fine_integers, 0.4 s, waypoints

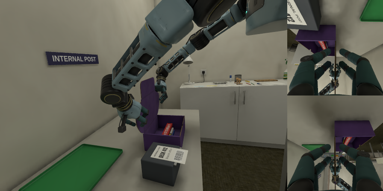R 542 -152 167, -3 71 -71, -100 -4 0, 20, tips 19 -18 131, 19 18 131, -19 18 131, -19 -18 131. L 529 178 167, 2 -71 -71, 100 3 0, 19, tips 19 18 131, 19 -17 131, -19 -18 131, -19 18 131. Base. Camera 286 673 382, 38 -90 -20, -92 -37 -9
54232,-15214,16664,-17984,17283,7487,1974,1857,-1809,13138,1857,1785,13123,-1857,1787,13122,-1857,-1784,13125,52925,17796,16710,17241,17855,-7154,1895,1859,1767,13073,1857,-1748,13107,-1857,-1752,13098,-1857,1771,13115,0,0,0

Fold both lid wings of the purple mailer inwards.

54263,-15145,16585,-17983,17291,7460,803,1857,-1209,13138,1857,1285,13123,-1857,1287,13122,-1857,-1284,13125,52917,17731,16639,17238,17867,-7130,948,1859,1367,13073,1857,-1248,13107,-1857,-1252,13098,-1857,1271,13115,16,23,1
